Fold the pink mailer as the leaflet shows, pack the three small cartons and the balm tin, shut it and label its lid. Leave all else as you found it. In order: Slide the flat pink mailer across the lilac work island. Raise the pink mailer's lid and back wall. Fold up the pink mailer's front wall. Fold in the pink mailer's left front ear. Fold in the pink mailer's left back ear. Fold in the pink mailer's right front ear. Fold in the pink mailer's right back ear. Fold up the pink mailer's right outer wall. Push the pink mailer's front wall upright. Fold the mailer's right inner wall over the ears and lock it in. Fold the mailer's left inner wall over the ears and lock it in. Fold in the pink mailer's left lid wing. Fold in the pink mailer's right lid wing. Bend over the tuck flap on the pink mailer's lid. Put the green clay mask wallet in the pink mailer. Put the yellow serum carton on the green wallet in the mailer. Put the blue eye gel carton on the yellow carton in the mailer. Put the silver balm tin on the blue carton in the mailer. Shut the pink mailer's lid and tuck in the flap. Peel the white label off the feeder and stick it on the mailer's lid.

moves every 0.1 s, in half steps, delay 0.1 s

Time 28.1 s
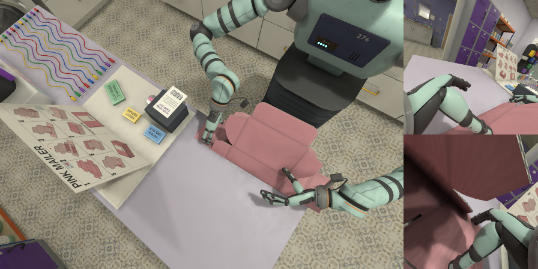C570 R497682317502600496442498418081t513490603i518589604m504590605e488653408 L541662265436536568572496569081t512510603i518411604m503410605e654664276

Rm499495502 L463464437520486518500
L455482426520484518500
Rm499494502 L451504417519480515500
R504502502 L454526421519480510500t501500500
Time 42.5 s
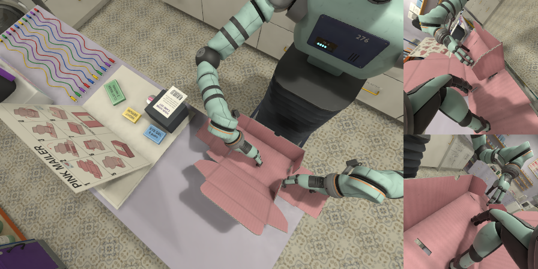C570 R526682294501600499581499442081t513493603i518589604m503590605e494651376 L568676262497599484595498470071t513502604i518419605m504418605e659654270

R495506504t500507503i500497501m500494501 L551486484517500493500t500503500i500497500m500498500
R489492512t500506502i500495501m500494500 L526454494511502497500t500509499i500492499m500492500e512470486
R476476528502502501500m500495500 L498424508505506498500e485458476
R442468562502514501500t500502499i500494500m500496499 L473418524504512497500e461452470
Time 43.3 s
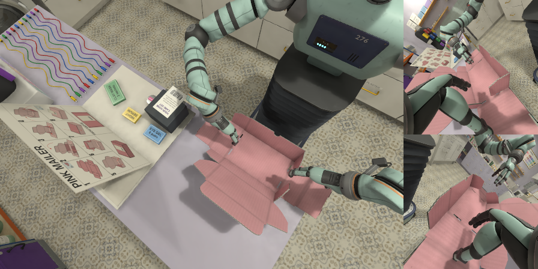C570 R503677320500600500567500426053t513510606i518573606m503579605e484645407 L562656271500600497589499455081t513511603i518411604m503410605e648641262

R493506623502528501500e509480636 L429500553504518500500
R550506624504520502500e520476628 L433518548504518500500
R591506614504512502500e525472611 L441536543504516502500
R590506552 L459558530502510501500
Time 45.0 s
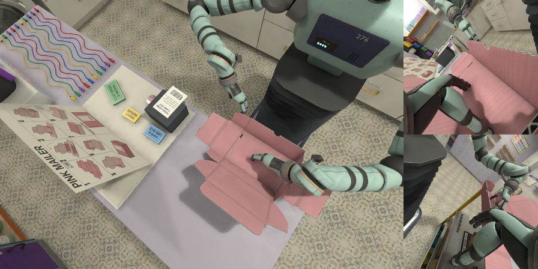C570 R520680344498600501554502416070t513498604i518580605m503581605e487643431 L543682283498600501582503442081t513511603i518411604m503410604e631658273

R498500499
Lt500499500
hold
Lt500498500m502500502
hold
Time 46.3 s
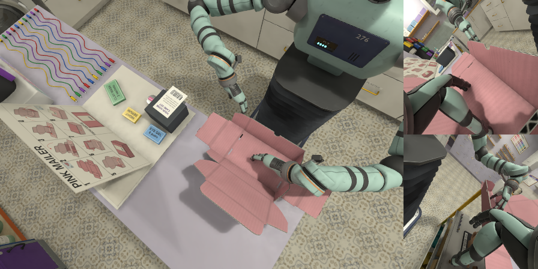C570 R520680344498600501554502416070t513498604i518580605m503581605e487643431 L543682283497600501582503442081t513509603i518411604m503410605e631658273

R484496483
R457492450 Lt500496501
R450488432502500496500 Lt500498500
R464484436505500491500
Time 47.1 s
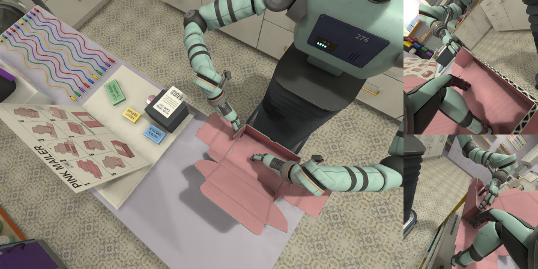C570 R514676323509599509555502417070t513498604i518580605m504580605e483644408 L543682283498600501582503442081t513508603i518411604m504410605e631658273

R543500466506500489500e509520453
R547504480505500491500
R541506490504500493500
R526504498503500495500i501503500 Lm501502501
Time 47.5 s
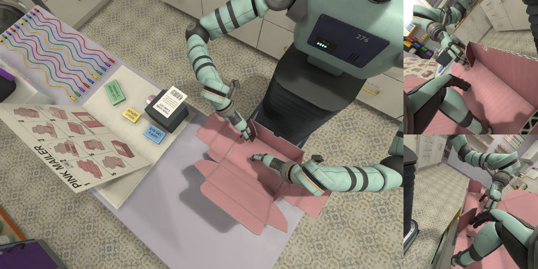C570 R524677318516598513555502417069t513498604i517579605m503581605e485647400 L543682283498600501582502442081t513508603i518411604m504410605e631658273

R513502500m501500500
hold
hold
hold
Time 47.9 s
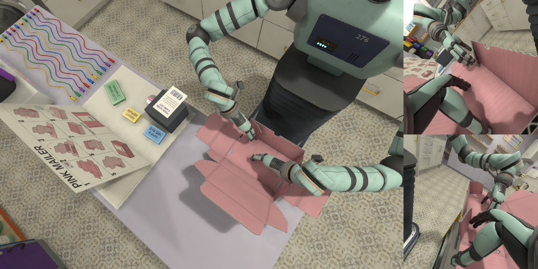C570 R526678318517598514555502417071t513498604i518582605m504581605e485648399 L543682283498600501582502442081t513508603i518411604m504410605e631658273

R484494505498500504500
R454488510495500509500
R433486514490500515500i500499500
R430486521488500518500
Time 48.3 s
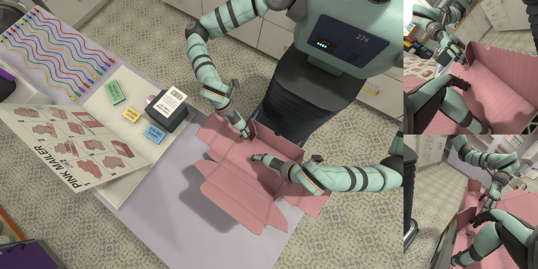C570 R517676320511599509555502417071t513498604i518582605m504581605e484645404 L543682283498600501582502442081t513508603i518411604m503410605e630658273

R420498514489500517500
R400518496491500518500
R392520481492502514500
R397508472
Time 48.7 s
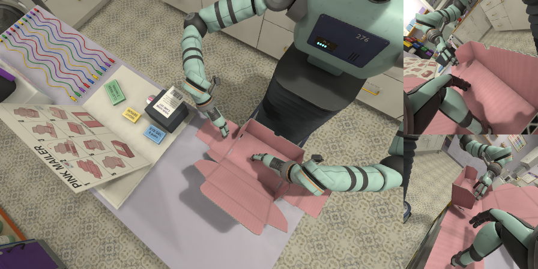C570 R496678319500600502555502416070t513498604i518581605m504581605e483644408 L543682283498600501582502442081t513508603i518411604m503410605e631658273

R412502462
R429502451
R448504440
R463502433
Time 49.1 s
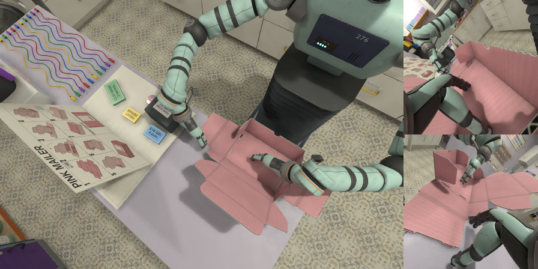C570 R479679309500600501555501416070t513498604i518581605m504581605e484643396 L542682283498600501582502442081t513508603i518411604m503410605e631658273

R491498436
R528498452
R547494480500500500500 Lm501502502
R547490514502500496500
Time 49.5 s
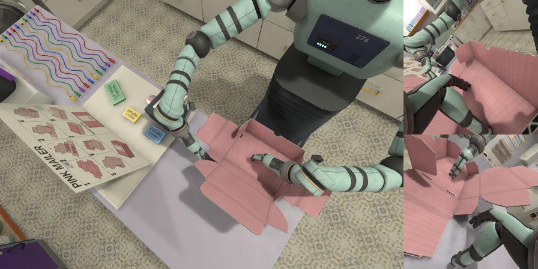C570 R482679299499600502554502416070t513498604i518581605m504581605e486643386 L543682283498600501582502442081t513508603i518411604m504410605e630658273

R543492534
R538498539499500502500e496516541
R538498534496498507500
R542488527493498512500
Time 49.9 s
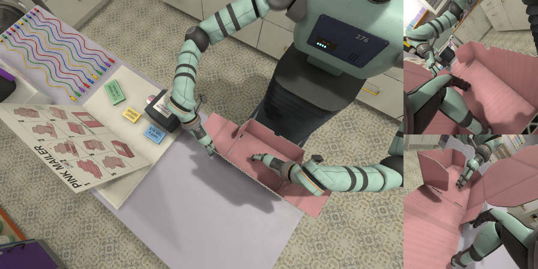C570 R491678307498600501554502416070t513498604i517581605m504581605e484645396 L543682283498600501582503442081t513508603i518411604m503410605e631658273

R549484515491500513500i501500500
R557486503491500513500
R558492490491498513500
R554498479490498515500
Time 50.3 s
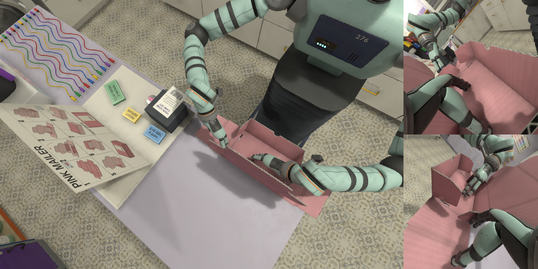C570 R502676307486599493554502416070t513498604i518581605m503580605e485647399 L543682283498600501582503442081t513508603i518411604m503410605e631658273

R547502471491500513500m500501500
R539506464492500511500i499500500
R527508467494498511500
R513506475496500507500
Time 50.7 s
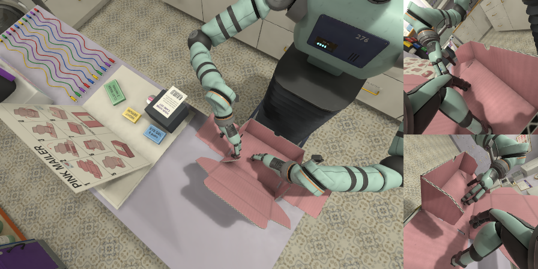C570 R511677300477597487554502416070t513498604i518581605m503580605e487650392 L543682283498600501582503442081t513508603i518411604m503410605e630658273

R503504486m500502500
hold
hold
hold
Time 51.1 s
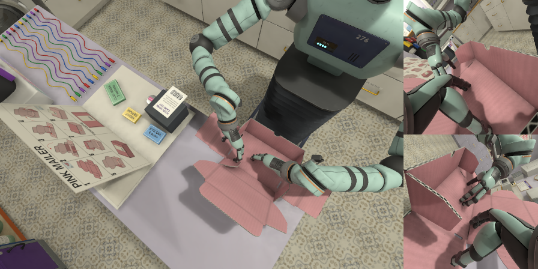C570 R511678298476596487554502416070t513498604i517581605m504580605e488651391 L543682283498600501582503442081t513508603i518411604m503410605e631658273

hold
Rm500502500
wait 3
Lm502503501
hold
hold
R483490527503500495500
R465482554508500489500
R458486562510500485500e483480552
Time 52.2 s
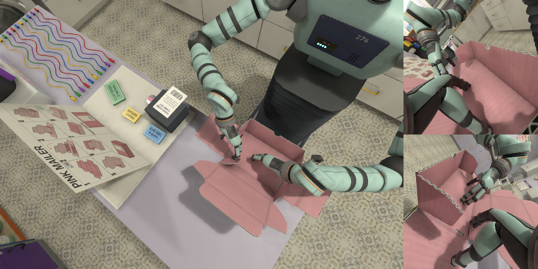C570 R507676304480597489554502416071t513498604i517581605m504582605e485648396 L542682283498600501582502442081t513508603i518411604m504410605e630658273

R460490558511500483500e489484551 Lm501503502
R463490553511500483500m500499500
R470488552505498482500t500503500i500498500m500497500
R497488564480492469500t500505500i500492500m500492500
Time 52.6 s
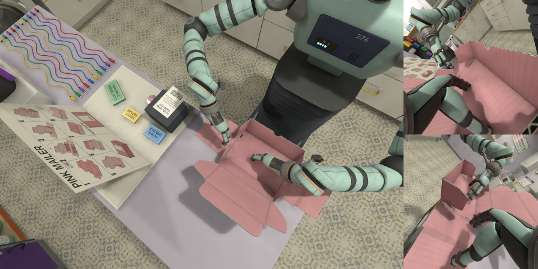C570 R500674317493600495555500416070t513499604i517580605m504581605e483644408 L542682283498600501582502442081t513508603i518411604m503410605e631658273

R525484581456486454500t500505500i500490500m500490500e538552624
R536482590444484448500t500505500i500496500m500495500e566576626
R536490585441488448500t500505500i500497500m500496500e594592609
R534518564437510457500m500499500e633618587
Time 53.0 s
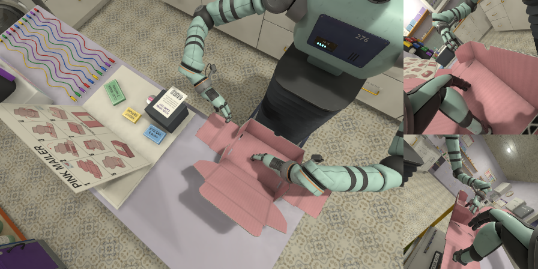C570 R508670334531586459553449433055t513505604i517572606m504573605e497659434 L542682283498600501582502442081t513508603i518411604m503411605e631658273

R532546542436534463500t500515499i500490499m500494499
R530560532437546464500t500502500i500499500m500499500
R532564526438548467500
R528570506450550480500
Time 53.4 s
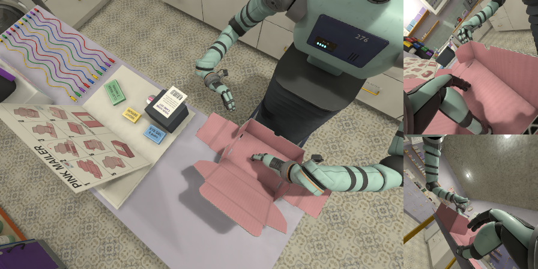C570 R515681340529545416517411458046t513511604i517569605m504570605e541684442 L542682283498600501582502442081t513508603i518411604m503411605e630658273

R522574484464552492500
R520574475470552497500
R516568470472550497500e598506423
R490544454485532499500e510506456
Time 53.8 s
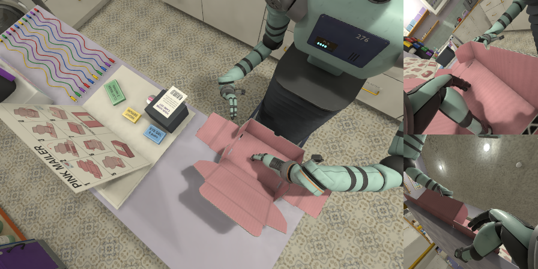C570 R518696335494519402499402481050t513509604i517570606m504571605e572690425 L543682283498600501582502442081t513508603i518411604m503410605e630658273

R466514445e451512474
R469486465503498499500e456508493 Lt501499500m502503501
R484468492505496498500e477502513
R496458503506496501500
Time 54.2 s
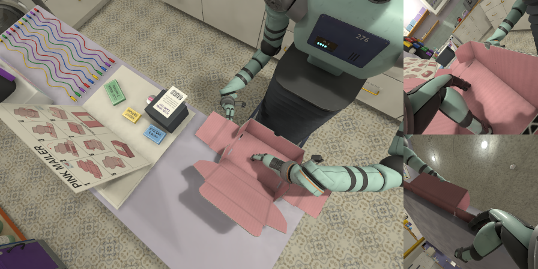C570 R512695327491519402498402481049t513508604i517570606m504570605e564691423 L542682283498600501582502442081t513508603i518411604m504410605e630658273

R502458501506494501500
R498458499509486500500
R495460497512480499500
R497460494514476499500 Lm502503502
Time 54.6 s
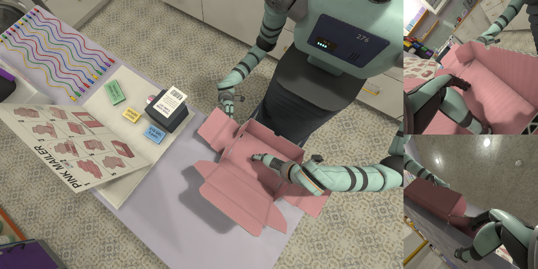C570 R512686327500526403501403474049t513508604i517570606m504570605e556690430 L542682283498600501582502442081t513508603i518411604m504410605e630658273

R498452487518472500500
R490416472530450507500e322456519
R485382451541430513500i501502500
R495394425540428514500i501503500
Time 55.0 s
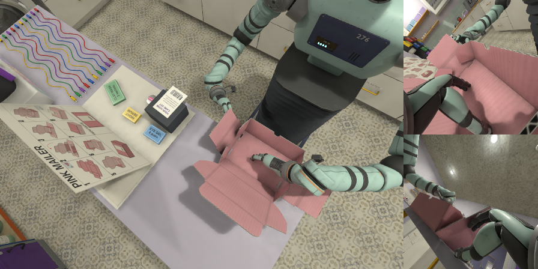C570 R512670321532548418519412456049t513508604i517568605m504571605e518679432 L542682283498600501582502442081t513507603i518411604m504410605e630658273

R508426409532438517500
R508462421518456521500i500504500
R506490442508472527500
R505504453503478529500 Lt499499500
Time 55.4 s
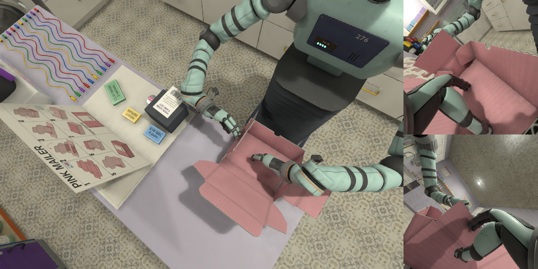C570 R513662305548567443549426454050t513508604i518571606m504571605e494663408 L542682283498600501582502442081t514507603i518411604m504411605e630658273

R501510455503482529500 Lm501502502
R500514462505494537500i500501499
R497514476502508539500
R471496516486526518500i500499500 Lm501501501
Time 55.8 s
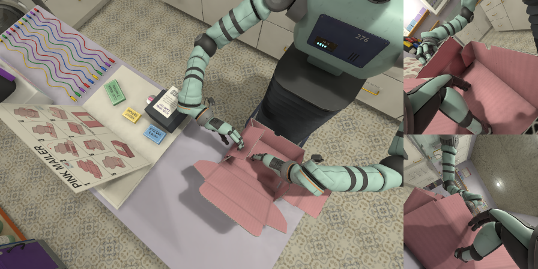C570 R512665298532578447569442456052t513508604i518574605m504571605e491658399 L542682283497600501582503442081t513507603i518411604m504411606e631658273

R443484556471544491500i500498500
R437494575469554481500i500497501
R445512577474558481500 L504506502t500496501i500503501m501506501
R454532573474558481500i500498500 L504474500m501507501
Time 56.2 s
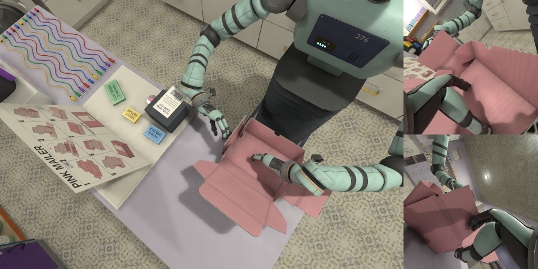C570 R500664311514563424544427448050t513508604i518571605m504571605e501669423 L543682283498600501582502442081t513506603i518412605m503411605e631658273

R465544574477552483500i500499500 L503440499499500497500t499491504m501504501
R491532597492526489500e584526588 L503434499504496500500t499488501i500506500m500505499
R522516620506498494500i500501500e551484600 L504450497512490502500t500488500i500511500m499509499
R549512617512484495500e543468598 L505460496530476507500t500494499i500511500m499510499
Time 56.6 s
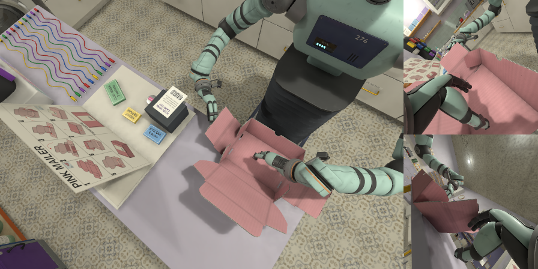C570 R497671331503557418527421446050t513508604i518570605m504571605e519675444 L542671283498600505584504445061t513494605i518420606m504420605e630652269

R573514598513480493500e542466583 L504464493551464511500t500494499i500510500m500512500
R599516557513480493500 L506466489559458513500t500495500i500511500m500512500
R618516513513478493500 L507468488558456515500t500495500i500511500m500511500
R620508466513478493500 L509468487560454516500t500496500i500504500m500505500e542550527
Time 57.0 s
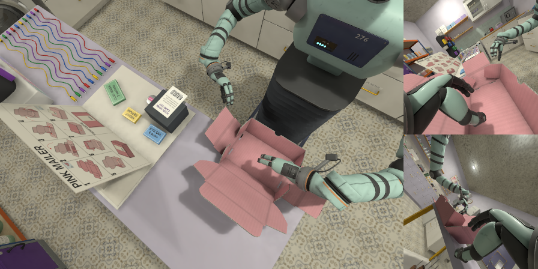C570 R518675344517564426532425443050t513508604i518571605m504571605e526669457 L543663282481589541594529480041t513488605i518434606m504434605e638658271

R613500433513478493500 L513472484560454516500t500497500i500504500m500503500e543554534
R605496418513478493500 L518478480560456516500t500495499i500505499m500502499e547554539
R602494414513478493500e436520391 L522486476560456516500t501481496i499515497m500507498e548552546
R604492415513478493500e466538373 L528496474560454514500t500497500i500502500m500501500e548554555
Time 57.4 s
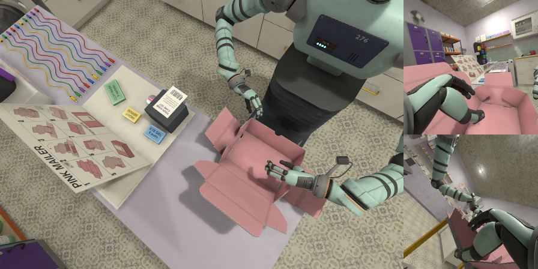C570 R541676328531571436539429441050t513508604i518571605m504571605e511671440 L545657278454561565588538528027t513480604i518442605m504439604e648669280

R600492419513480493500e489542372 L529502475560454514500t500504501i500496501m500499501
R562494452 L528508474560456516500m500497501
R522494484503496499500 L523512474558456515500i500496500
L516516479558454515500
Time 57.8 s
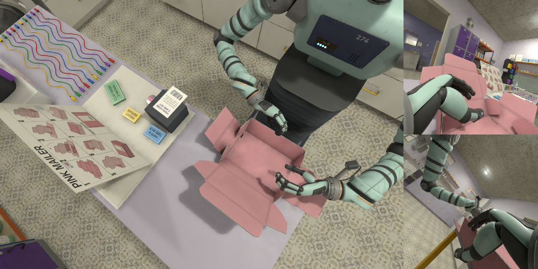C570 R555676316538574444542432440050t513508604i518571605m504571605e510677422 L550658272426524563568523570033t513483605i518438605m504438605e657680294

L509516480553458515500e499544579
L504510488532474508500
hold
L500500500502498501500
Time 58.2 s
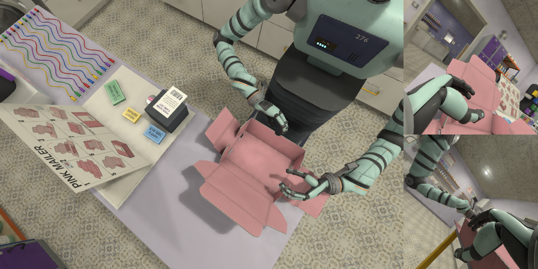C570 R555676317538573444542432440050t513508604i518571605m504571605e510677422 L551659268414504550550507586034t513484605i518437605m504437605e658686305

hold
hold
hold
R503498504 L503496504
hold
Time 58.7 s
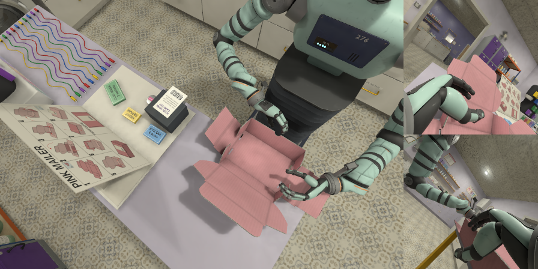C570 R555676317538573444542432440050t513508604i518571605m504571605e510677422 L551660268413503550550507586034t513484605i518437605m504437605e657686306

hold
hold
L504510500
L505522498
L506516501
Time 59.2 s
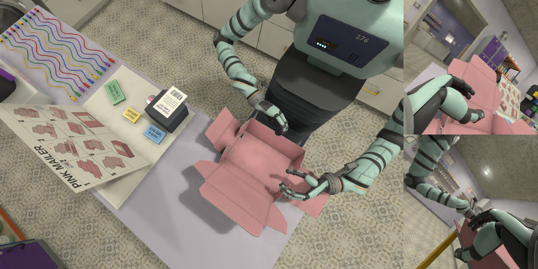C570 R555676317538573444542432440050t513508604i518571605m504571605e510677422 L551662268413503550550507586034t513484605i518437605m504437605e658686306

L506506506
L508502511
L509500516
L511498517501500498500
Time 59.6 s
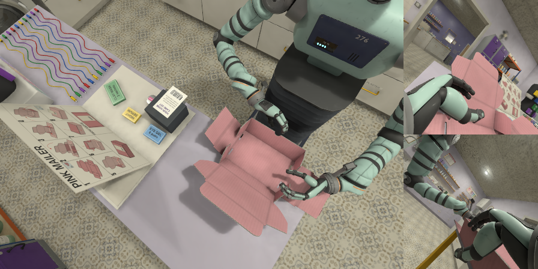C570 R555676317538573444542432440050t513508604i518571605m504571605e510677422 L553664270413503550550507586034t513484605i518437605m504437605e660687308

R500496500 L512500516504500497500
R495496493 L510500515504500497500
R489498483 L510500515505500496500
R486498479 L509500516507500495500
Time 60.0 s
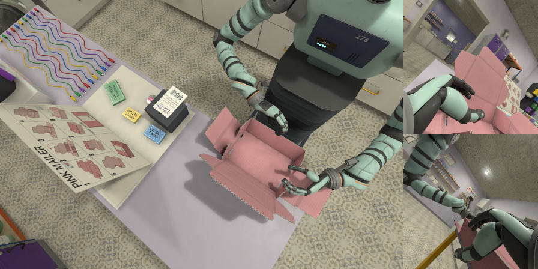C570 R554676315538573444542432440050t513508604i518571605m504571605e509677420 L555664273413504550550504587034t513484605i518437605m504437605e663687310

R486498479 L510502515510500494500m499501500
R486496479 L510502515510502494500
R488496480 L509502514507502495500
R493498487 L506506510493500505500
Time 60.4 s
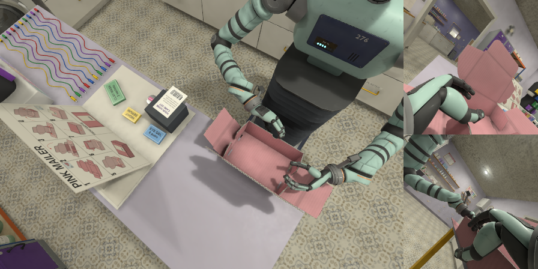C570 R551675311539573444542432440050t513508604i518571605m504571605e507676416 L557665276414504551550496586034t513484605i518437605m503438605e665687312

L503508506477500517500
Rm499500500 L503506504478500516500
R495498509500502500500 L501504503488498510500
R471498550495510502500
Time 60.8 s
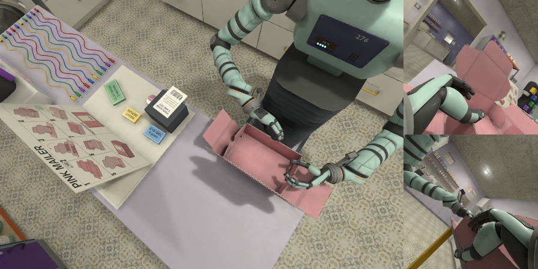C570 R550675310538573444542432440050t513508604i518571605m503571605e507676416 L557666277413503550550511586033t515484605i517437605m503438605e666688314

R442498592489518503500e516478624 L499500502t496501499
R419500602486520504500m501500500e526470634 L498498504499500502500m500499500
R403500593487520507500e539472618 Lt494502499
R397500583487520507500e557484596 L500500500t494502500
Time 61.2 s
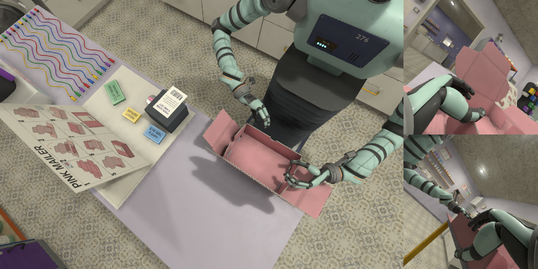C570 R535675327529569434537428441050t513508604i518571605m503571605e512670443 L557666277413502549549513586033t516483604i517437605m503438605e666688314

R395500578487520507500 Lt493502500
R388492565487520507500
R387484542486522506500 Lt493502500
R403480487486522504500
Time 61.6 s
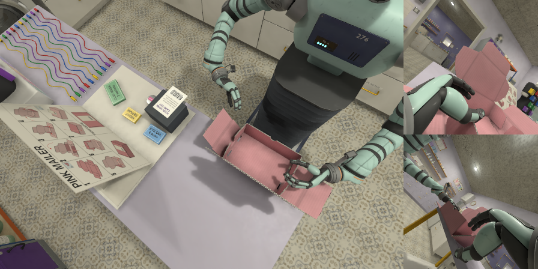C570 R511674342515563424531424443050t513508604i518571605m504571605e523670454 L557666277413502549549513586034t514483604i517437605m503437605e666688314

R425480433488522505500 Lt493502500
R450484394487522507500
R473488386486520506500e470532407 Lm500500501
R489490426491512504500e481516442
